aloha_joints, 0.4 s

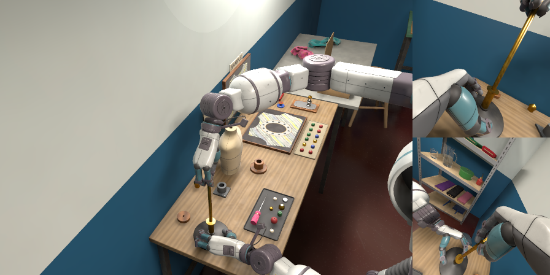R joints 99 10 -86 82 102 -61 -31, 646 248 1079, -1 -2 -100, -14 99 -2, 0, tips 18 46 152, 33 65 154, 9 64 153. L joints 1 19 -4 112 -10 -28 91, 627 258 815, 68 -50 -54, -66 -73 -15, 70, tips 24 -14 153, 30 -102 155, 7 -105 154. Torso joints 530. Base. Camera 127 926 1919, 48 -63 -61, -81 -59 -4
[0.015, 0.330, -0.069, 1.950, -0.169, -0.486, 1.581, 0.59, 0.024, -0.014, 0.153, 0.030, -0.102, 0.155, 0.007, -0.105, 0.154, 1.727, 0.183, -1.501, 1.427, 1.777, -1.057, -0.548, 0.00, 0.018, 0.046, 0.152, 0.033, 0.065, 0.154, 0.009, 0.064, 0.153, 0.530, 0.000, 0.000, 0.000]

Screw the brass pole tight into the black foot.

[0.022, 0.332, -0.074, 1.943, -0.163, -0.494, 1.582, 0.58, 0.021, -0.013, 0.153, 0.030, -0.103, 0.155, 0.006, -0.103, 0.154, 1.785, 0.237, -1.590, 1.629, 1.336, -0.928, 0.307, 0.00, 0.023, 0.060, 0.148, 0.032, 0.060, 0.152, 0.008, 0.061, 0.152, 0.529, 0.000, 0.000, 0.000]
